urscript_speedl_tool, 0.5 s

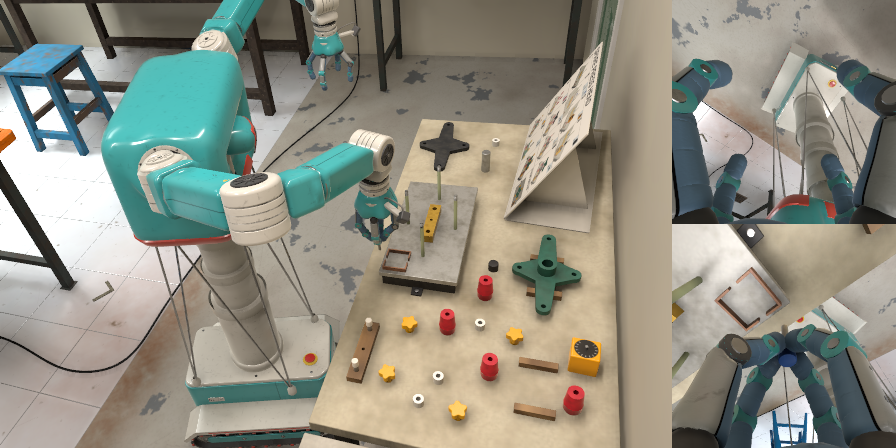R -16 838 906, -1 100 -1, -98 -1 18, 7, tips 0 -7 123, 10 0 122, 0 13 123, -10 0 123. L -110 770 1495, -1 100 0, 94 1 -33, 95, tips 0 54 123, 54 0 123, 0 -54 123, -54 0 123. Base. Camera 983, -8 66 75, 99 13 0

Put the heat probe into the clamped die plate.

speedl(in_tool([-0.203, -0.158, -0.005, 0.01, 0.00, -0.79]), a=5) # right
rq_move(255) # right
set_thumb([0.000, 0.000, 0.000]) # right
set_index([0.000, 0.000, 0.003]) # right
set_middle([0.000, -0.002, -0.001]) # right
set_ring([0.000, 0.000, 0.000]) # right
speedl(in_tool([0.000, 0.000, 0.000, 0.00, 0.00, 0.00]), a=5) # left
rq_move(62) # left
set_thumb([0.000, 0.000, 0.000]) # left
set_index([0.000, 0.000, 0.000]) # left
set_middle([0.000, 0.000, 0.000]) # left
set_ring([0.000, 0.000, 0.000]) # left
set_base([0.000, 0.000, 0.000])
